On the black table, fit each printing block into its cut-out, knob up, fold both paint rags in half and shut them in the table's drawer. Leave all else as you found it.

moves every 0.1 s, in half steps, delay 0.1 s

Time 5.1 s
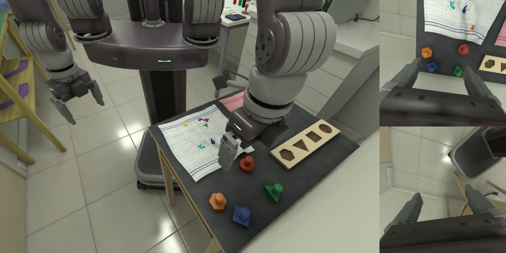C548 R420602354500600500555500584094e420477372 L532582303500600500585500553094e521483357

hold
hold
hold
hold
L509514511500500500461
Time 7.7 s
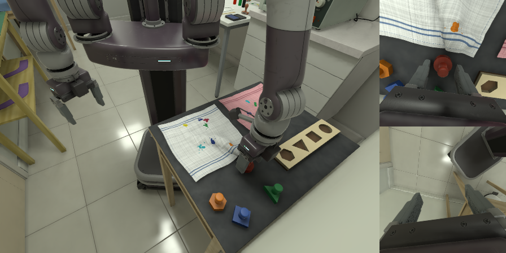C548 R420602354500600500555500584094e420477372 L547616317500600500585500553055e534499351

L500498502500500500460
L500498502500500500462
hold
hold
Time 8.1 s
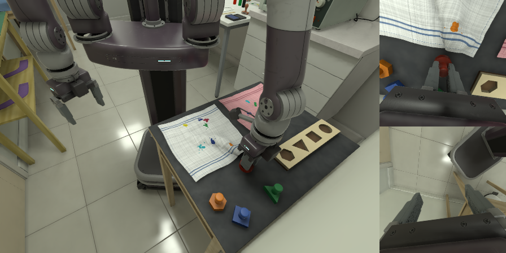C548 R420602354500600500555500584094e420477372 L547616317500600500585500553020e534499351

hold
L498494502
L498472502
L504450504
L528440516
L557442529
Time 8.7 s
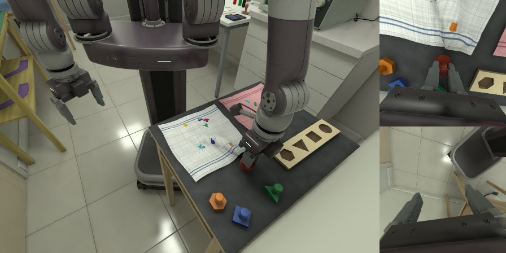C548 R420602354500600500555500584094e420477372 L548609317500600500585500553020e534493355

L584464541
L601486547
L607498549
L607498551
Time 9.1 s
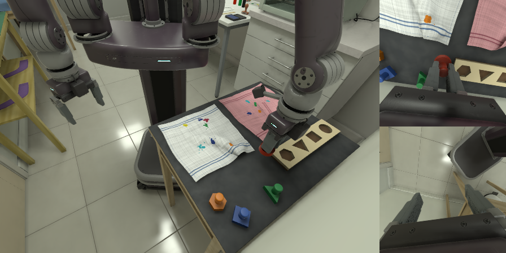C548 R420602354500600500555500584094e420477372 L563603324499600500585501553020e541490360

L605500551
L605500553500500498500
L607500553
L607498551
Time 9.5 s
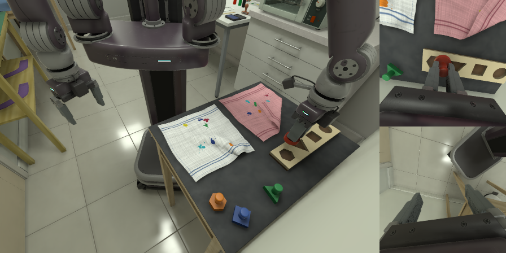C548 R420602354500600500555500584094e420477372 L585603335499600500585501553020e554493367

L605500551
L601502549
L588508542
L573514536
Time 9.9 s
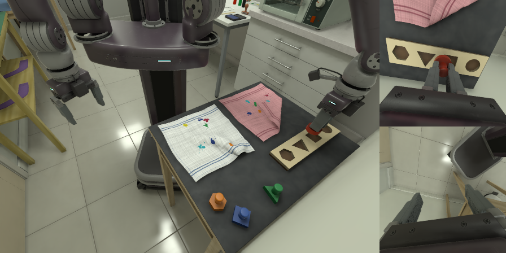C548 R420602354500600500555500584094e420477372 L607604345499600500585501553020e565498373

L557518529
L544518524
L525510514
hold
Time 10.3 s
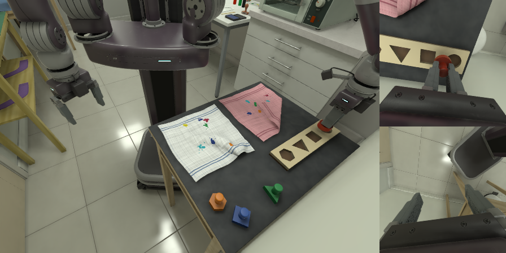C548 R420602354500600500555500584094e420477372 L619607351500600500585500553020e573505376

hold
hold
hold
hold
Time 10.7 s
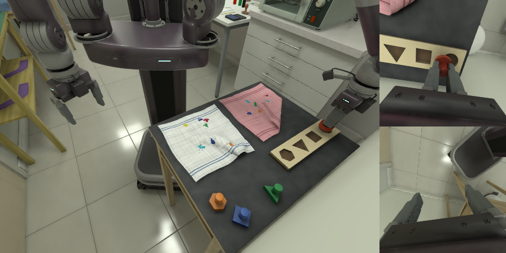C548 R420602354500600500555500584094e420477372 L621608352500600500585500553020e573505376

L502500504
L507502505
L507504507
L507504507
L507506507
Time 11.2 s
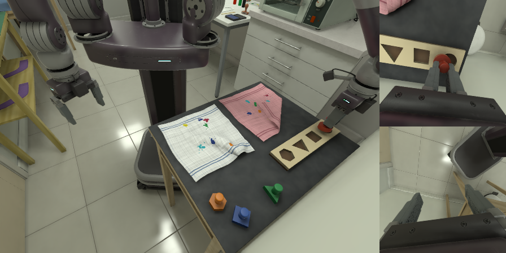C548 R420602354500600500555500584094e420477372 L622608352500600500585500553009e574506377

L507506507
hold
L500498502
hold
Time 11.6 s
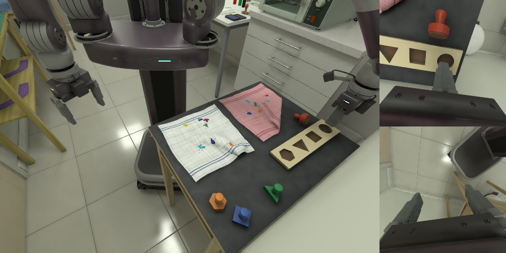C548 R420602354500600500555500584094e420477372 L623610353500600500585500553000e575508377

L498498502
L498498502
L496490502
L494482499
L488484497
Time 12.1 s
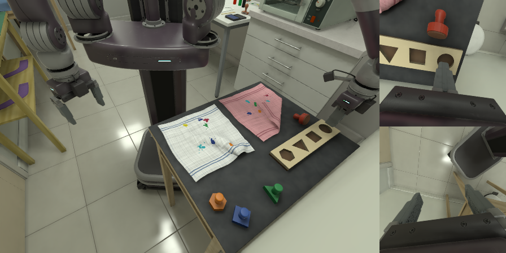C548 R420602354500600500555500584094e420477372 L623609353500600500585500553000e575508377

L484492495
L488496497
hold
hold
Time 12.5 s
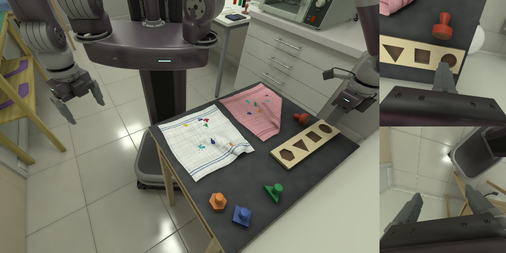C548 R420602354500600500555500584094e420477372 L621607352500600500585500553000e573505377

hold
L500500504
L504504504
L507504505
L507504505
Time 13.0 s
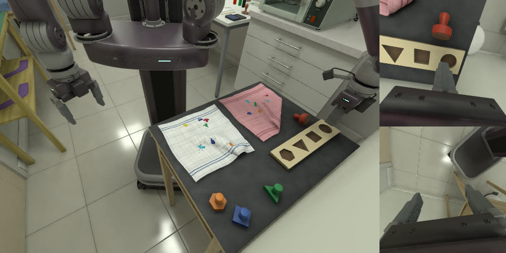C548 R420602354500600500555500584094e420477372 L621608353500600500585500553000e574506377

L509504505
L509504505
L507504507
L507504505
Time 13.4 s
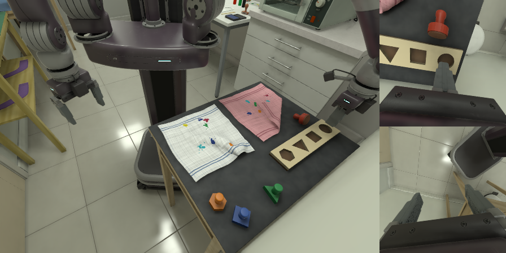C548 R420602354500600500555500584094e420477372 L624610354500600500585500553000e575508377

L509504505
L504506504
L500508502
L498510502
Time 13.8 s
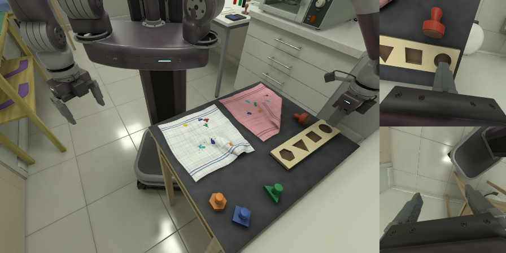C548 R420602354500600500555500584094e420477372 L625611354500600500585500553000e576510377

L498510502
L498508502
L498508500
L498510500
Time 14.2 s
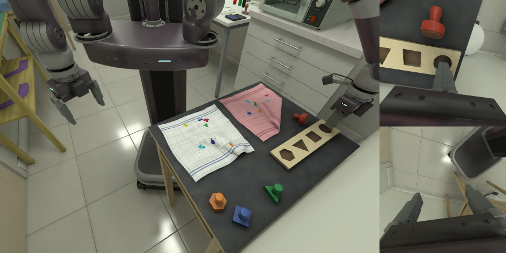C548 R420602354500600500555500584094e420477372 L625614354500600500585500553000e577512377

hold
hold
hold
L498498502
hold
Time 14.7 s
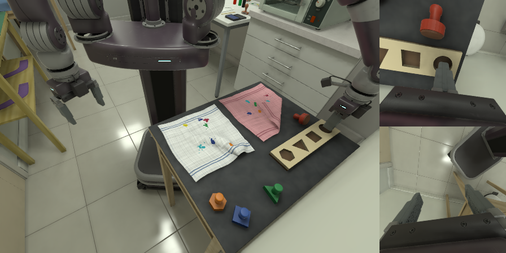C548 R420602354500600500555500584094e420477372 L625615354500600500585500553000e577513377

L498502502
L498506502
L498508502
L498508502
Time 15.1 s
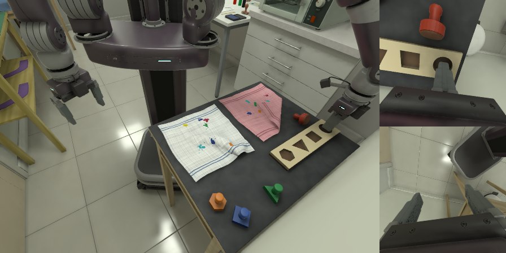C548 R420602354500600500555500584094e420477372 L625617354500600500585500553000e577514377

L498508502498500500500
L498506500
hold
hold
